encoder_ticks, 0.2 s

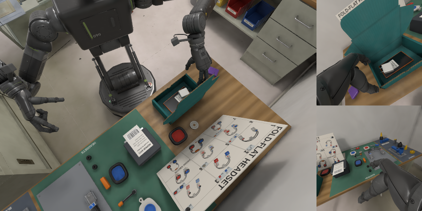R joints 25 46 27 137 67 -96 70, 419 -292 988, 30 64 -71, 91 -42 0, 96, tips 15 -12 123, 24 105 124, 6 106 125, -10 40 66, -22 39 60. L joints 97 77 -79 128 65 -73 66, 460 291 910, 3 -14 -99, -99 -16 -1, 80, tips 15 1 125, 24 -93 126, 7 -94 125, -10 -40 64, -22 -40 57. Torso joints 190. Base. Camera 759 -18 1581, -33 13 -94, 42 91 -2
2328,2574,2350,3610,2814,958,2841,96,15,-12,123,24,105,124,6,106,125,-10,40,66,-22,39,60,3148,2927,1145,3509,2789,1221,2803,80,15,1,125,24,-93,126,7,-94,125,-10,-40,64,-22,-40,57,190,0,0,2048

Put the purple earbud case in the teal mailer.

2329,2575,2349,3610,2814,957,2842,96,15,-12,123,23,106,124,6,106,125,-10,40,66,-21,38,60,3096,3040,1140,3492,2792,1340,2813,79,15,0,125,24,-94,126,6,-94,126,-10,-40,66,-22,-40,58,190,0,0,2048
